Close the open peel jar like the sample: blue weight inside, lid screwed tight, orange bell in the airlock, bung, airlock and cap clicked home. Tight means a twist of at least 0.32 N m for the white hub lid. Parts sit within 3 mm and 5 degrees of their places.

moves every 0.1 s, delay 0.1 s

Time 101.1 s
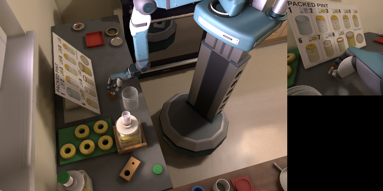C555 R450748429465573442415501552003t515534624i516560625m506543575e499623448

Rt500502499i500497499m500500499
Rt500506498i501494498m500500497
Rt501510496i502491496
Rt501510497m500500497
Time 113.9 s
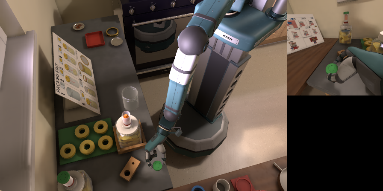C555 R509743329518571432403500474023t515520624i516572625m506545563e537622392

R493449515500503500500
R493449515500503500500
R492449515500503500500
R491450516500503500500
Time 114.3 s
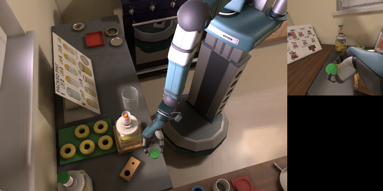C555 R505721335515571431402500478023t515520624i516572625m506545563e535600395

R490451518500504500500
R488452520500504499500
R485457524500505499500
R480463529500507500500
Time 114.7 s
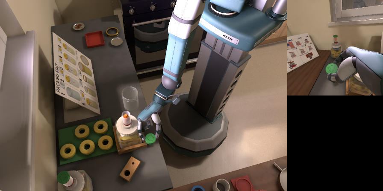C555 R501700343511571430401500484023t515520624i516572625m506545563e535580403

R473478533500508500500
R466493536500510500500
R462501534500510500500
R462503530500510500500
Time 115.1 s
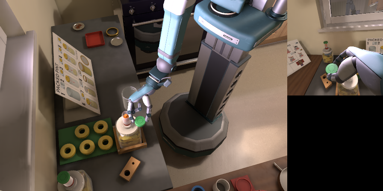C555 R490690357503571429400500496023t515520624i516572625m506545563e532570413

R471507522500507500500
R482511514500504500500
R491509507
R496504503500501500500
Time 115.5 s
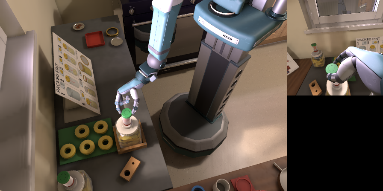C555 R477693366495570429400500507023t515520624i516572625m506545563e526573417

R499500502
hold
hold
hold
